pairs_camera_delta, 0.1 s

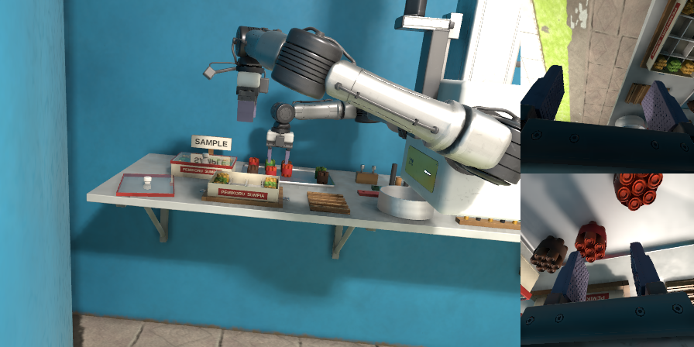R 65 -51 1564, -8 97 25, 100 9 -3, 51. L -34 -148 1067, -8 97 24, 4 -24 97, 94. Base. Camera 407, 8 -97 -24

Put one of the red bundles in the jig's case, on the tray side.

R: position x=-20 y=-2 z=+2 | L: position x=+0 y=+0 z=+0 | base forward=+0 left=+0 turn_left=+0.0
